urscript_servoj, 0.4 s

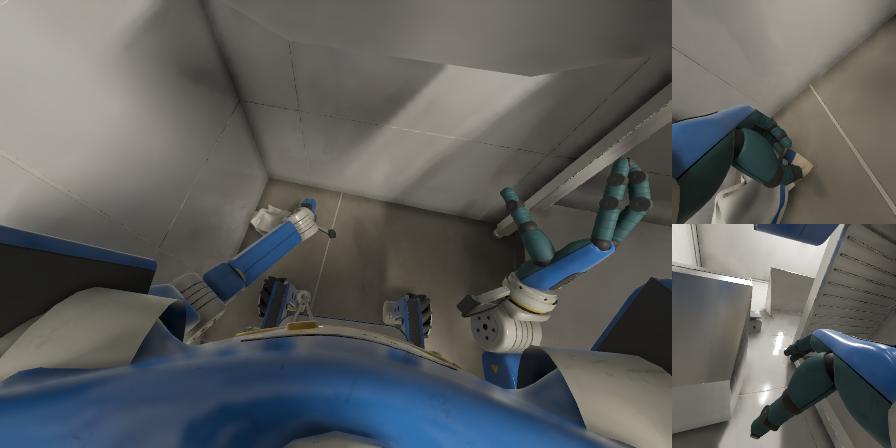R joints -43 12 -11 137 -156 -48 -159, 339 -247 588, 91 23 33, -15 -58 80, 96, tips 15 -12 123, 21 106 124, 4 106 125. L joints 10 12 -35 66 -20 -43 57, 514 145 43, 1 7 -100, -99 -10 -2, 31, tips 15 -24 125, 21 -70 125, 4 -70 125. Torso joints 112. Base. Head 7 64. Camera 112 7 880, 43 5 -90, 12 -99 0
servoj([-0.7445, 0.2175, -0.1903, 2.3829, -2.7231, -0.8438, -2.7666]) # right
rq_move(0) # right
set_thumb([0.015, -0.012, 0.123]) # right
set_index([0.021, 0.106, 0.124]) # right
set_middle([0.004, 0.106, 0.125]) # right
servoj([0.1803, 0.2100, -0.6119, 1.1488, -0.3469, -0.7571, 0.9902]) # left
rq_move(172) # left
set_thumb([0.015, -0.024, 0.125]) # left
set_index([0.021, -0.070, 0.125]) # left
set_middle([0.004, -0.070, 0.125]) # left
set_torso([0.112])
set_base([0.000, 0.000, 0.0000])
set_head([0.1211, 1.1221])

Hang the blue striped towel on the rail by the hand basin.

servoj([0.2012, 0.1821, -0.5829, 1.0354, -0.3673, -0.6583, 1.0555]) # left
rq_move(165) # left
set_thumb([0.015, -0.022, 0.125]) # left
set_index([0.021, -0.071, 0.125]) # left
set_middle([0.004, -0.071, 0.125]) # left
set_base([0.000, 0.000, -0.0002])
